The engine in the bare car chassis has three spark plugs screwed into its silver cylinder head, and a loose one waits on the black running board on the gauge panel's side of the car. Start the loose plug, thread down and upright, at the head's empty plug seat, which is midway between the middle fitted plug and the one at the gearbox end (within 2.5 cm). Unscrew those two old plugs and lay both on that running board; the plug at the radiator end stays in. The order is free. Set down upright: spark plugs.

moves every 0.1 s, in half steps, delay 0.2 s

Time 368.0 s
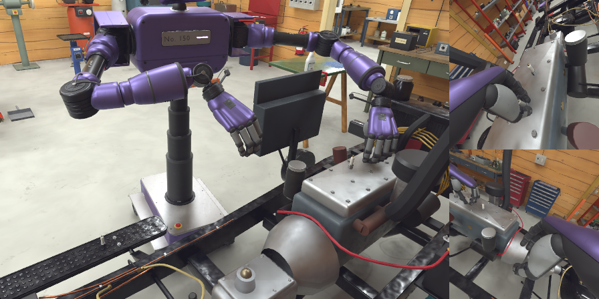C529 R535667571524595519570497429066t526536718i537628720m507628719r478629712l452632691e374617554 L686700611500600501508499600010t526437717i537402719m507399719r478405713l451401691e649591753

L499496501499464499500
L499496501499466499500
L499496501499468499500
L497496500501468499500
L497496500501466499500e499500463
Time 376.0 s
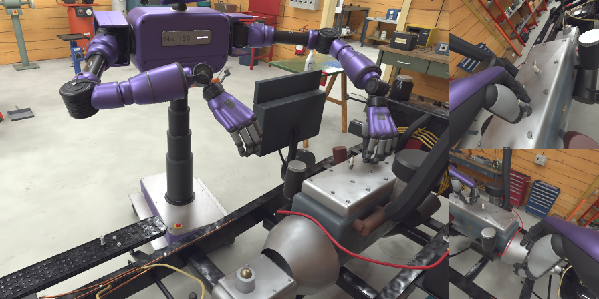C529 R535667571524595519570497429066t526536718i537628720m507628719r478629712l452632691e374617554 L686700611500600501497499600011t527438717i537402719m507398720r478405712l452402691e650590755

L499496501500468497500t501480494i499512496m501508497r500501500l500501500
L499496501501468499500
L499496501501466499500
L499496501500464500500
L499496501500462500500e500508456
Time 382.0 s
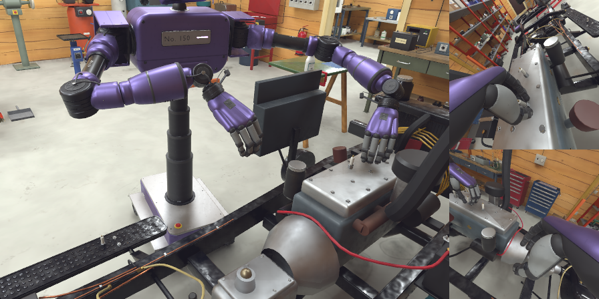C529 R535667571525595519570496428066t526536718i537628720m507628719r478629712l452632691e374617554 L687699612500600499552501586026t526444718i536392719m507392719r478391712l452388691e648599741

hold
hold
L497498503500494500500t500495500i500505500m500505500r500504500l500506500
L497498503500490500500e495502470
L497496503500486500500t500495500i500505500m500505500r500504500l500506500
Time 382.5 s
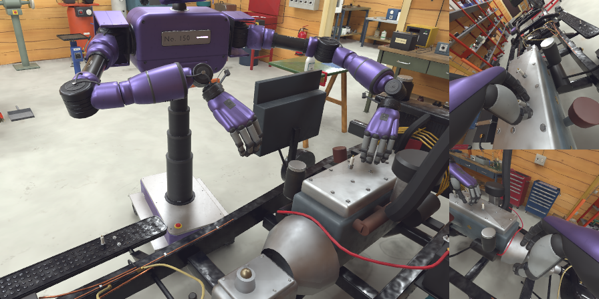C529 R535667571524595519570497429066t526536718i537628720m507628719r478629712l452632691e374617554 L686699612500600500551500586024t526443718i536393719m507393719r478392712l452389692e648599740

L499494501499480499500t500495500i500505500m500505500r500504500l500506500
L499496501499470499500t500500499i500505500m500505500r500504500l500506500
L499496501499460499500t500501500i500505500m500501500r500504500l500506500
L497498503499454499500t500497499i500501499m500501499r500506500
L497498503497454500500t501489497i500504498m500503498r500506500e502480510
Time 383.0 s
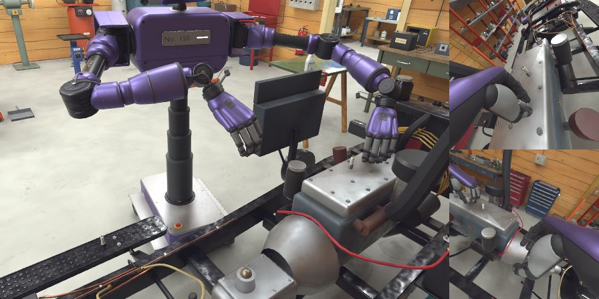C529 R535667571524595519570497429066t526536718i537628720m507628719r478629712l452632691e374617554 L686699612500600501533499594014t526439718i537400720m507399720r478398712l452398692e649596745

L497496503497456500500t502481495i500507497m501506498
L499496501497460500500t503476493i499511496m501507497
L497496500499462499500t502478493
L497496500500464497500m500507497
L497496500500468497500
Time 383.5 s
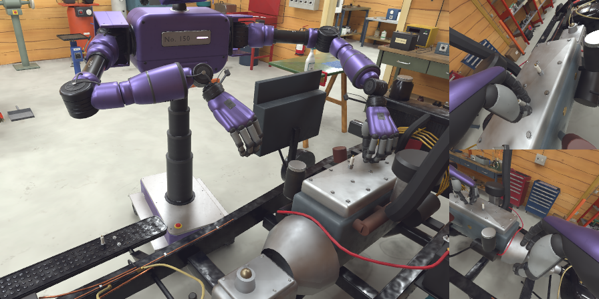C529 R535667571524595519570497429066t526536718i537628720m507628719r478629712l452632691e374617554 L686699611499600501487499599009t527436717i537401719m507399719r478405712l452401692e650586756

L497496500499468499500
L497496500500468500500
L497496500501466499500e499502460
L499496499501462499500
L499496499501460499500
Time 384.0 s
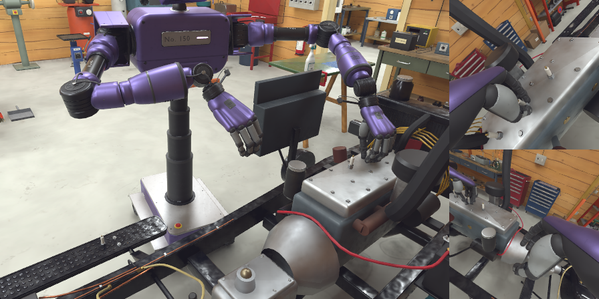C529 R535667571524595519570497429066t526536718i537628720m507628719r478629712l452632691e374617554 L686699611499600500455500589009t526436717i537401719m506399719r478405712l452401692e649582757

L499496499501454499500
L499496499503448500500
L500496497503440500500
L501496499503432500500e489500394
L501496499504422498500
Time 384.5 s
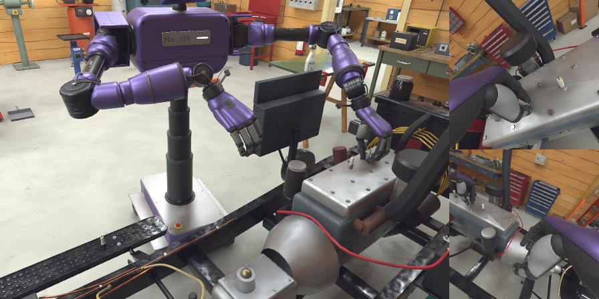C529 R535667571524595519570497429066t526536718i537628720m507628719r478629712l452632691e374617554 L686699611499600499422500563009t526436717i537401719m506399719r478405712l452401692e649582753

L503496497504414498500e472500348
L504496498507406498500
L504496498508402500500
L503496500508404500500e440534327
L503496503507410498500
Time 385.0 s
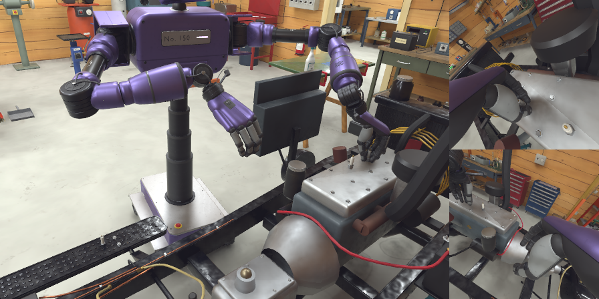C529 R535667571525595519570496428066t526536718i537628720m507628719r478629712l452632691e374617554 L687699610499600498403498477009t526436717i537402719m506400719r478405712l452401692e644582722

L503496503506418497500
L502496504504426498500e424544358
L500496506504436498500
L499494507504444498500
L497492509501454499500
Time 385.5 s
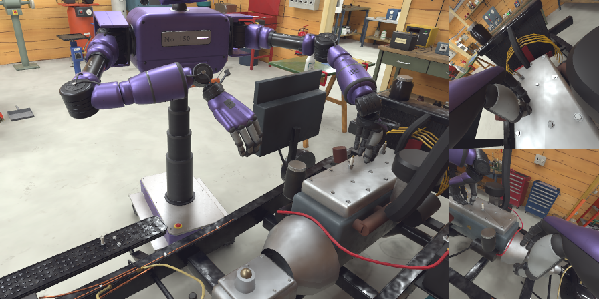C529 R535667571525595519570496428066t526536718i537628720m507628719r478629712l452632691e374617554 L688699610499600499446499416009t526436717i537402719m506399719r478405712l452401692e630589693

L496488510501466499500
L496486510501480499500
L495488509
hold
L495488509500502497500
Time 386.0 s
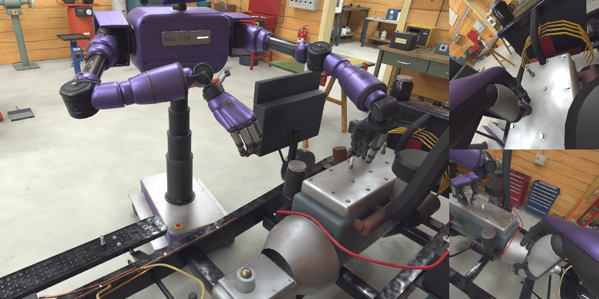C529 R535668571524595519570497428066t526536718i537628720m507628719r478629712l452632691e374617554 L688699610498600500472500404009t527436717i537401719m506399720r478405712l452401692e622596682

hold
Lt500480494i499510497
L495490509500504500500t500491497i500505498m501504498
L496494507500510500500t500501500i500500499m500499500
L496496507500520500500t500502500i500499500m500498500r500498500l500498500
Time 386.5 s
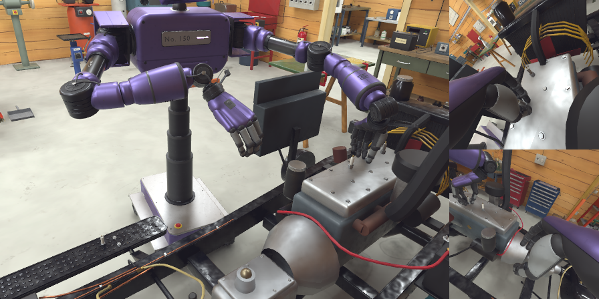C529 R535668571524595519570497429066t526536718i537628720m507628719r478629712l452632691e374617554 L688699610499600500471500404009t527436717i537401719m506399720r478405712l452401692e623595683

L497496506500530500500t500503500i500497500m500497500r500496500l500496500
L497498503500542500500t499503500i500496500m500496500r500495500l500495500e506488508
L497498500499554501500t499505500i500493500m500494500r500489500l500489500
L497496500499562501500t499505500m500496500r500490500l500490500
L496496502500568503500
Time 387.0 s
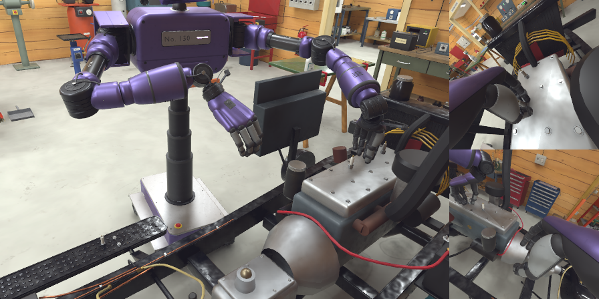C529 R535668571524595519570497429066t526536718i537628720m507628719r478629712l452632691e374617554 L688699610501600500441501419020t527441718i537396719m506394720r478399712l452395692e631588694

Re507504501 L494498503500576503500t500501500e530484558
L494498503499586501500
Re507504501 L493496504497594503500e537486595
L493498507497600503500e535494603
L495496506497600503500e529502606
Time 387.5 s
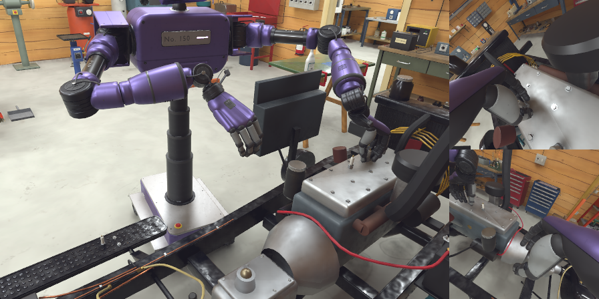C529 R535668571524595520570497429066t526536718i537628720m507628719r478629712l452632691e374617554 L687699610501600502403501475026t526444718i537393719m506392720r478391712l452387692e640581714

L495498506496592504500e522510594
L496496507496582504500e515518574
Re507512504 L497494506494570503500e509516555
L497496506493562504500e504508531
L499498507494554503500
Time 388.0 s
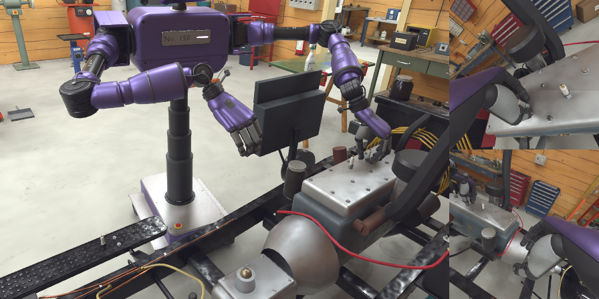C529 R535667571524595519570497429066t526536718i537628720m507628719r478629712l452632691e374616554 L686699610501600504419498559026t526444718i537393719m506392720r478391712l452387692e648579744

L502494504493546502500i500499501
L500496506493540502500e503532500
L500494506496536502500e503540494
L502496504496534502500
L500498503496532502500
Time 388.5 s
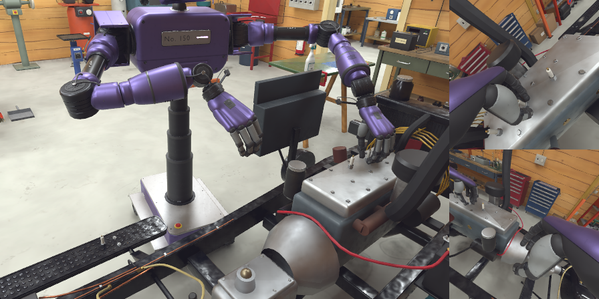C529 R535667571525595519570496429066t526536718i537628720m507628719r478629712l452632691e374618554 L686699611501600502460498592026t526444718i537392720m506392720r478391712l452387692e649583756

L502498504497532500500
L500496506499532501500
L500496503499534501500
L500498503499536501500
L499500504499540501500
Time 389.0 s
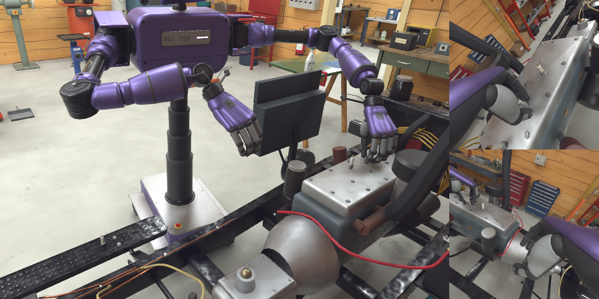C529 R535667571525595519570496428066t526536718i537628720m507628719r478629712l452632691e374618554 L686699611501600501489499599026t526444718i537392720m506392720r478391712l452387692e650587757

L499500504499544501500e495538429
L499498504500548503500
L499496501500552503500
L497500503501546501500
L497502503501534501500
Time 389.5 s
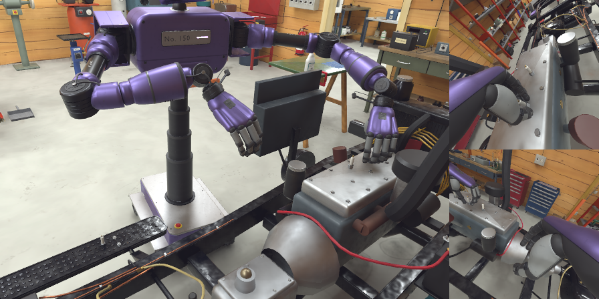C529 R535667571525595519570496428066t526536718i537628720m507628719r478629712l452632691e374618554 L686698612501600499538501593026t526444718i537392720m506392720r478391712l452387692e649597747

L497500503503518500500
hold
hold
hold
L499498501501494501500t500497500i500504500m501504500r500502500l500504500
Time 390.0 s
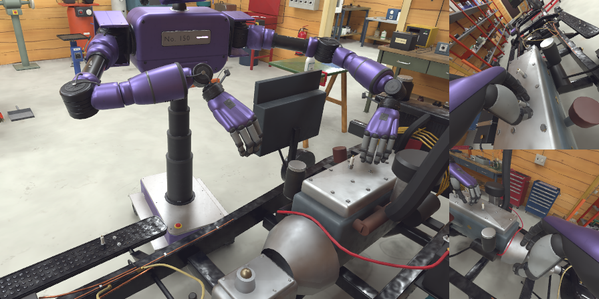C529 R535667571524595519570497429066t526536718i537628720m507628719r478629712l452632691e374618554 L686699612500600499553500585026t526444718i537392720m506392720r478391712l452387692e648600740

L497496503500490500500t500495500i500506500m501506500r500504500l500506500
L499496504500486500500t500495500i500506500m500506500l500506500
L500496503499480499500t500496500i500507500m500506500r500504500l500506500e499498486
L499496501499470499500t500496500i500506499m500502499r500504500l500506500
L499496501499460499500t500496500i500507499m500501499r500504500l500506499
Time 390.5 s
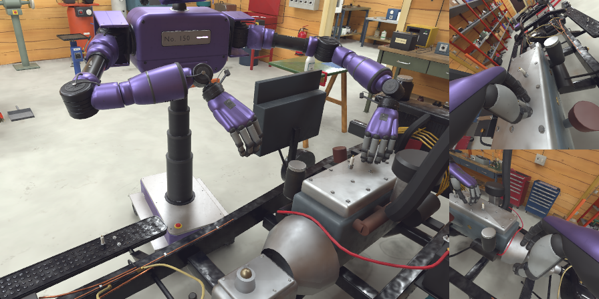C529 R535667571524595519570497429066t526536718i537628720m507628719r478629712l452632691e374618554 L686699612500600501543499590015t527439718i537399720m507398720r478395712l452394692e648598743

L497496503499454499500t500496499i500503499m500503499r500508500l500506499
L497496503497452500500t501488496i499506498m500506498r500508500
L497496503497456500500t503480493i499510496m500508497e500478503
L497494503497460500500t503478493i499511496m501508497
L499494501499462499500i499512496m501508497r500501500l500501500
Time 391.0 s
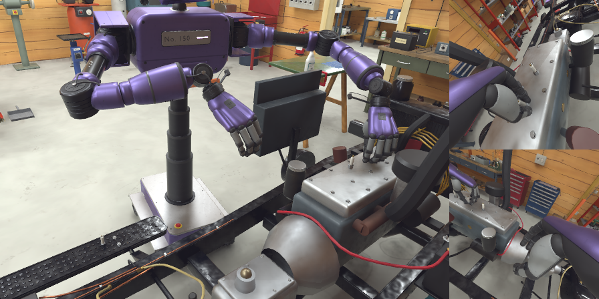C529 R535668571524595519570497429066t526536718i537628720m507628719r478629712l452632691e374617554 L686699611500600501502499600010t526437717i537402720m507399720r478406712l452402691e650591755

L499494501499464499500m501509497
L497494500499466499500
L497496500500468497500
L496496502501468499500e497482456
L497496500501466499500
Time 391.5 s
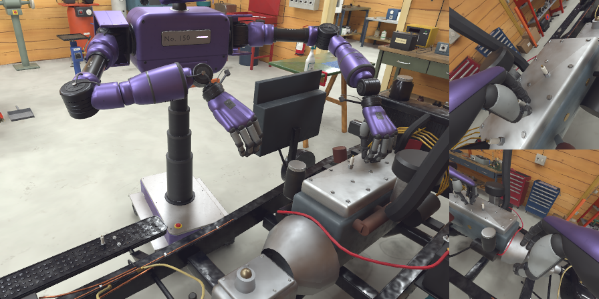C529 R535667571524595519570497429066t526536718i537628720m507628719r478629712l452632691e374617554 L686699611500600500467500595009t527437717i537403720m507400720r478407712l452403691e649584758

L497496500501462499500e498506458
L497496500503460500500
L497496500503454500500
L499496499503448500500
L499496499503440500500
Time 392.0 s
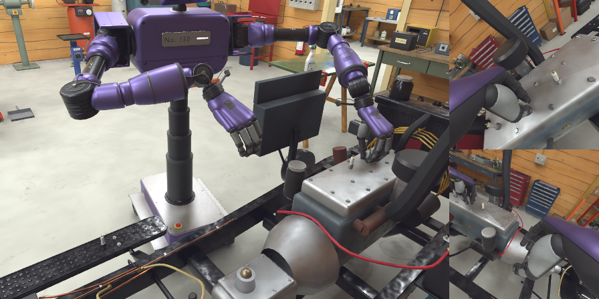C529 R535667571524595519570497428066t526536718i537628720m507628719r478629712l452632691e374618554 L686699611499600499434500575009t527436717i537403720m507400720r478407712l452403691e649583755

L500496500503432500500
L500496500504422498500e483500375
L501496499506414500500
L501496499506406500500e463514334
L501496499506402500500
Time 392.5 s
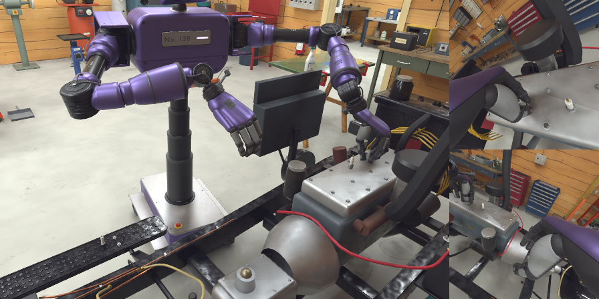C529 R535667571524595519570497429066t526536718i537628720m507628719r478629712l452632691e374618554 L687699610499600497403500523009t527437717i537403720m507400720r478407712l452403691e648583742

L501496499508404500500e440534327
L500496500507410501500
L499496501506420500500e429540347
L500496503506428500500e421536356
L499494504504436498500
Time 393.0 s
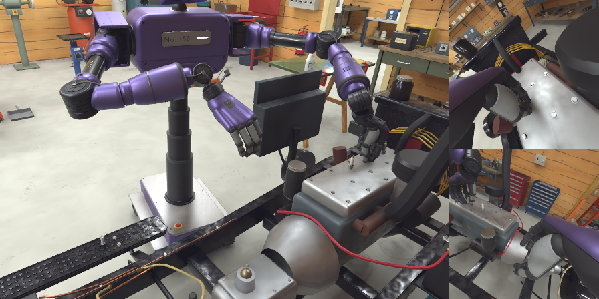C529 R535667571524595519570497428066t526536718i537628720m507628719r478629712l452632691e374618554 L688699610499600498426498433009t527437717i537403719m507400720r478407712l452403691e637588704

L499494504504444498500
L497492506501454499500
L496488507501466499500
L495486509501480499500
L493486507500492497500
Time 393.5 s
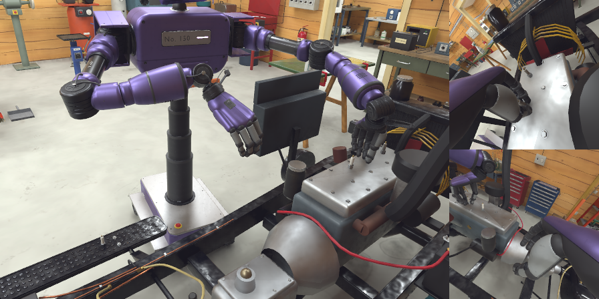C529 R535668571524595519570497428066t526536718i537628720m507628719r478629712l452632691e374618554 L688699610498600500468500405009t527437717i537403720m507400720r478407712l452403691e624596684

hold
hold
L496492507500506500500t501485495i499508497m500506497
L496496504500514500500t500496499i500502499m500502499
L496496504500524500500t500501500i500499500m500499500r500499500l500499500
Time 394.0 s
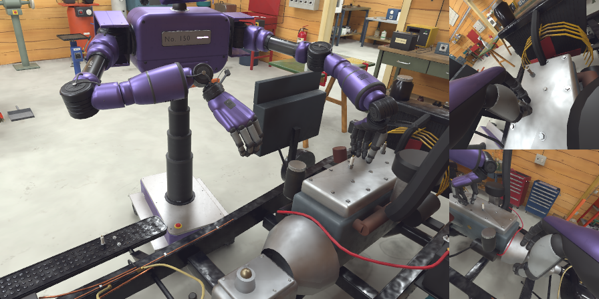C529 R535667571524595519570497429066t526536718i537628720m507628719r478629712l452632691e374617554 L688699610500600500470500405009t527437717i537403720m507400720r478407712l452403691e624596684

L497496503500534500500t500502500i500498500m500498500r500497500l500497500
L499496501499546501500t500503500i500497500m500496500r500496500l500496500e513490518
L496496502499556501500t500504500i500495500m500495500r500494500l500494500
L494498503499564501500t499506500i500492500m501493499r500487500l500488500
L494498503500570503500t499504500m501496499l500489500e527484553
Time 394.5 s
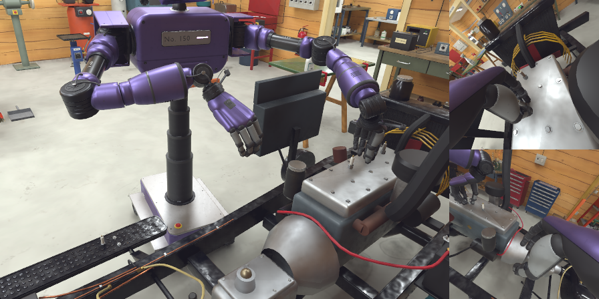C529 R535668571524595520570497429066t526536718i537628720m507628719r478629712l452632691e374618554 L688699610501600500437501422017t527441718i537399720m506396720r478402712l452399691e633589697

L494498503499580504500
L494498503499592504500e537480586
L495498506497600503500
L495496506497602503500e532496609
L496496507496596504500e525504602
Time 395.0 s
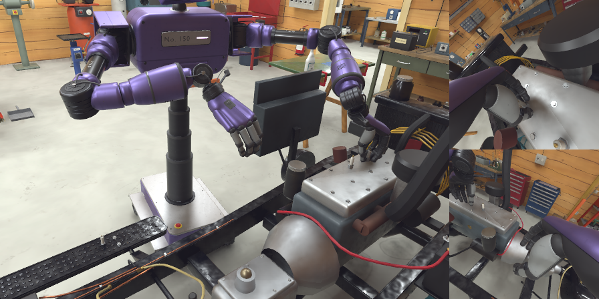C529 R535668571524595520570497429066t526536718i537628720m507628719r478629712l452632691e374618554 L687699610501600502401501484027t526444718i537392720m507391719r478391712l452388691e642582717

L496496507496586504500e517512584
L497498509494574503500e511516565
L497496506492566503500e506510544
L500496506493558504500
L500496506494548503500
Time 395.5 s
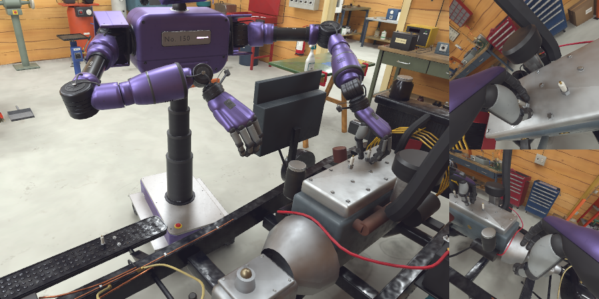C529 R535667571525595519570497429066t526536718i537628720m507628719r478629712l452632691e374618554 L686699610501600503427499569027t526445718i537392720m507391719r478391712l452388691e649580750

L502494504496542502500
L503496506496538502500
L502496504496536502500
L502496504496534502500
L502498504496532502500
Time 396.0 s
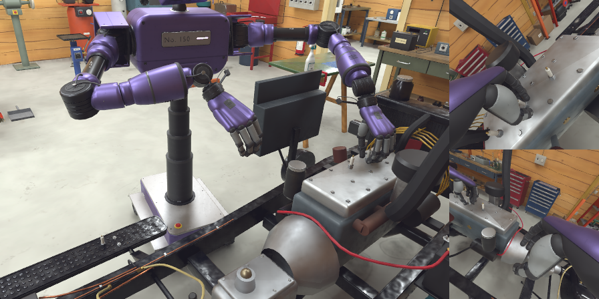C529 R535667571524595519570497429066t526536718i537628720m507628719r478629712l452632691e374618554 L686699611500600502460498592027t526445718i537392720m507391719r478391712l452388691e649582756

L502498504499530501500
L500498506499532501500e499528460
L500498503497534503500
L502496504499538501500
L500502506499542501500
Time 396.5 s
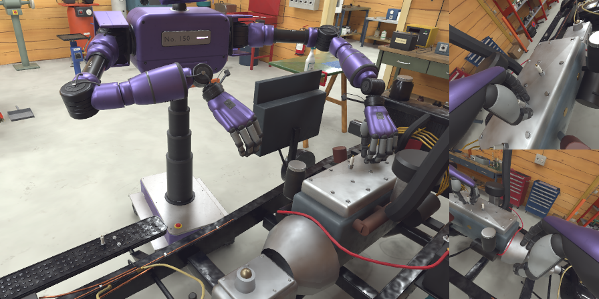C529 R535667571525595519570496429066t526536718i537628720m507628719r478629712l452632691e374617554 L686698611501600500497500600027t526445718i537392720m507391719r478391712l452388691e650588756

L500500503499544501500
L500500503500550503500
L497498503501550501500
L497500503501540501500e485530393
L497502503503526503500
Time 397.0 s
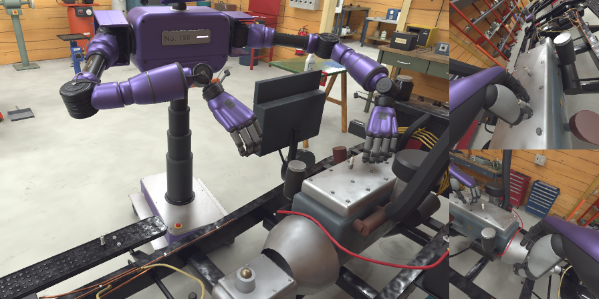C529 R535667571525595519570496428066t526536718i537628720m507628719r478629712l452632691e374617554 L687698612501600499542501591027t526445718i537392720m507391719r478391712l452388691e649597745

L500498503504510501500
L497496500503500500500
hold
hold
L499498504500494500500t500494500i500506500m500505500r500504500l500504500
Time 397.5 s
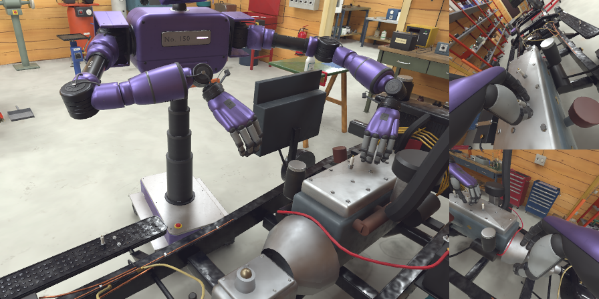C529 R535667571524595519570497429066t526536718i537628720m507628719r478629712l452632691e374618554 L686699612500600499553500585027t526445718i537392720m507391719r478391712l452388691e648598739

L499498504500490500500
L499496504500486500500t500494500i500506500m500505500r500504500l500504500
L499496501500482500500t500495500i500506500m500505500r500504500l500504500
L497496500499470499500t500495500i500506500m500505500r500504500l500504500
L496496502499460499500t500500499i500507500m500501500r500504500l500504500e503490514
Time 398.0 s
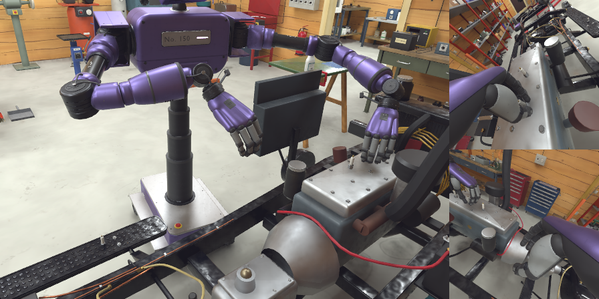C529 R535667571524595519570497429066t526536718i537628720m507628719r478629712l452632691e374618554 L686699612500600501543499590014t526438718i537399720m507397720r478396712l452393691e648597743

L497496503499454499500t500494498i500503499m500501499r500508500l500507500
L497496503497452500500t502485496i499506497m500504498
L499496501497456500500t502478493i499509495m500507496e499478504
L499496501496460499500t503477493i499510496m500507497
L499496501499462499500t502478493i499512496m500508497l500501500
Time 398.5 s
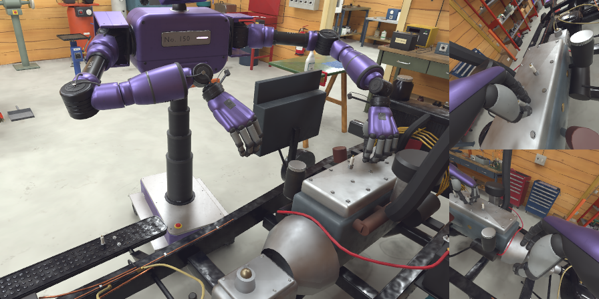C529 R535668571524595520570497429066t526536718i537628720m507628719r478629712l452632691e374618554 L686699611499600501502499600010t527436718i537402719m507398720r478405712l452401691e650590755

L499494501499466499500
L499496499499468499500
L499496501501468499500
L499496501501468499500
L500496500501466499500e499502460
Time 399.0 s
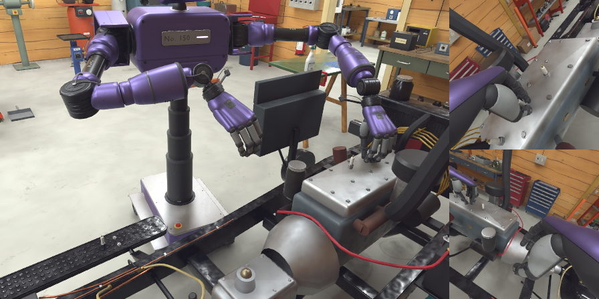C529 R535667571524595519570497429066t526536718i537628720m507628719r478629712l452632691e374617554 L686699611499600500471500596009t527435717i537403719m507398720r478405712l452402691e649584758

L500496500501464499500
L500496500501460499500
L500496500501454499500
L500496500503448500500
L501496499503440500500e493498414
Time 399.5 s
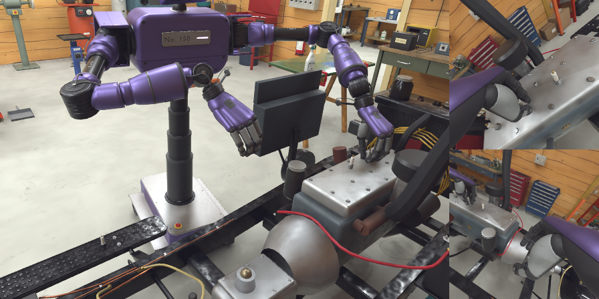C529 R535667571524595519570497429066t526536718i537628720m507628719r478629712l452632691e374618554 L686699611499600499434500575009t527435717i537403720m506398720r478405712l452402691e649582755

L501496499504432498500
L501496499504422498500e483502372
L503496500506414500500
L504496498507406501500e463512332
L503496500508400500500
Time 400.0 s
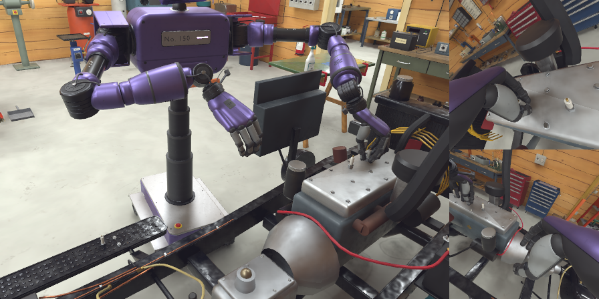C529 R535667571524595519570497428066t526536718i537628720m507628719r478629712l452632691e374617554 L687699610499600497401500515009t527436718i537403719m506399720r478405712l452402691e647581737

L503496500508404500500e440530324
L503496503507410498500t500479493
L502496504506418500500
L500498506506426500500e423544357
L497496506506436500500m501508496
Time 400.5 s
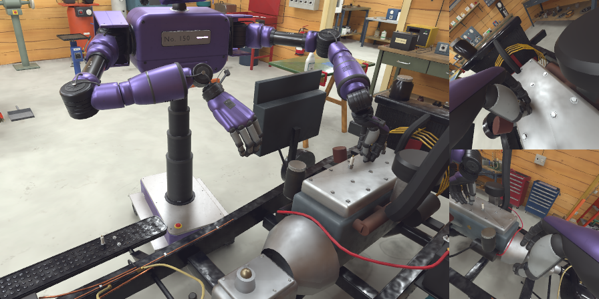C529 R535667571524595519570496428066t526536718i537628720m507628719r478629712l452632691e374618554 L688699610499600498426498433009t526436718i537404719m506398720r478406712l452402691e636587704

L497494506504444498500
L496492510504456498500
L493488510501466499500
L493488510500480497500
hold
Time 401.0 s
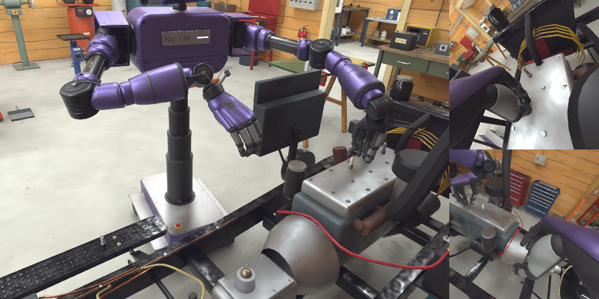C529 R535668571524595519570497428066t526536718i537628720m507628719r478629712l452632691e374618554 L688699610498600500466500406009t526436718i537404719m507398720r478406712l452402691e625593686

L493488510501500499500
hold
hold
L493488510500504500500t501480493i499510496m501509496
L495492509500508500500t501490497i499505498m500504498
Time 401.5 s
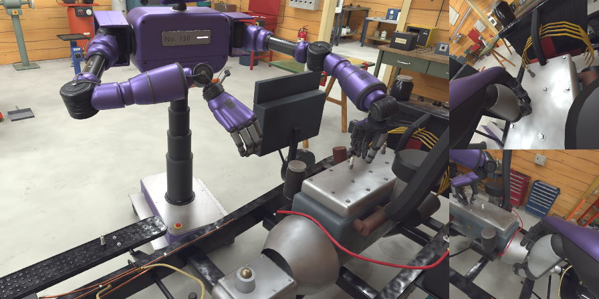C529 R535668571524595519570497428066t526536718i537628720m507628719r478629712l452632691e374618554 L688699610500600500472500404009t526436718i537403719m507398720r478406712l452402691e622596682

L495496509500514500500t499500500i500499500m500499500
L495496506500524500500t500502500i500498500m500498500r500498500l500498500
L496496504500536500500t499503500i500497500m500497500r500496500l500496500
L497498503500548503500t499503500i500497500m500496500r500495500l500495500e510488515
L496498502500556503500t499506500i500491500m500493500r500488500l500488500
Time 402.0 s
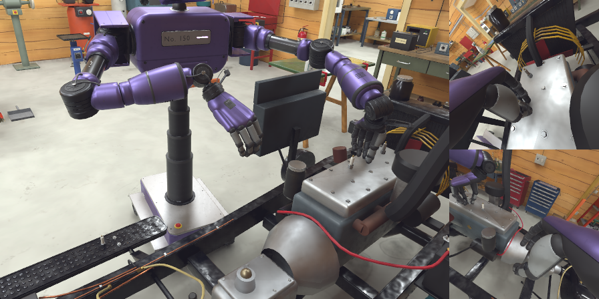C529 R535667571524595519570497429066t526536718i537628720m507628719r478629712l452632691e374618554 L688699610501600500459500409013t527438718i537401720m507397720r478405712l452401691e626593687

L496496502500566503500t500506500m500497500
L494496503500572503500l500492500e529482554
L494498503499582501500t500501500
Re507504501 L493498504499594501500t500499500e539482591
L493498504499602504500i499500500e538490603
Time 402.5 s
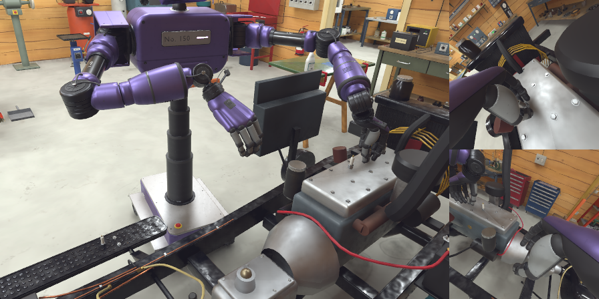C529 R535667571524595520570497429066t526536718i537628720m507628719r478629712l452632691e374618554 L688699610501600501414501448027t526445718i537392719m507392720r478392712l452388691e637584705

L492496506497604506500e534498611
L493496507496598504500e526506604
L493498507494586503500e519516588
L495496506494576503500e511514568
L496494507494568503500e506510546
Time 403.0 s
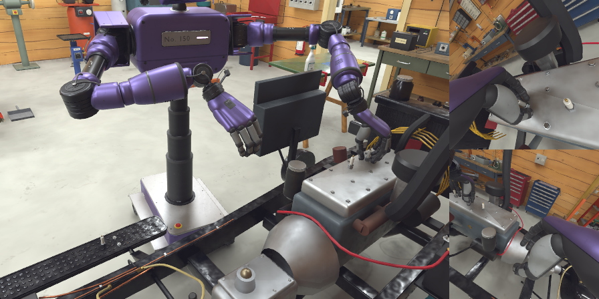C529 R535668571524595519570497429066t526536718i537628720m507628719r478629712l452632691e374618554 L687699610501600503411499546026t526444718i536392719m507392720r478392712l452388691e648579742

L495496509494560503500e504512525
L499494504493550502500
L499496507496542502500
L500496506496538502500
L500496506496536502500
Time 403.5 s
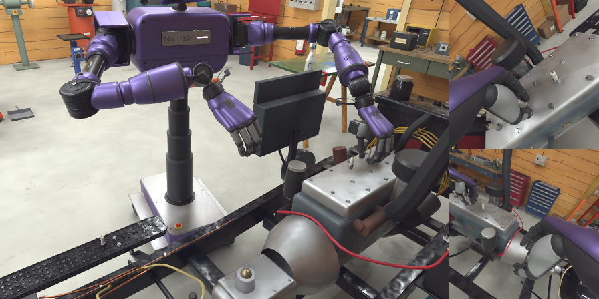C529 R535667571524595519570497429066t526536718i537628720m507628719r478629712l452632691e374617554 L686699611500600502446498584026t526444718i536392719m507392720r478392712l452388691e649579753

L499496504496534502500
L499496504496534502500
L499498504497534500500
L499498504497534500500
L499498504499534501500e498532455
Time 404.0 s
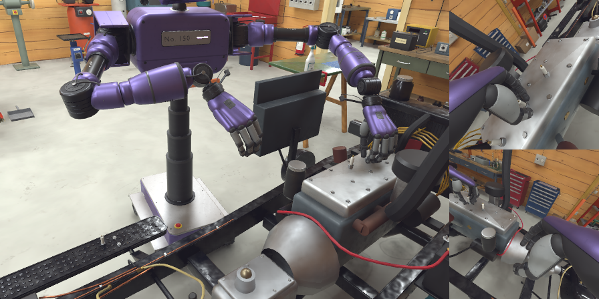C529 R535667571525595519570496428066t526536718i537628720m507628719r478629712l452632691e374617554 L686699611501600501483499598026t526444718i536392719m507392720r478392712l452388691e649585757

L499498504499538501500
L499498504499542501500
L499500504499546501500
L499498504499552501500
L497498503501552501500
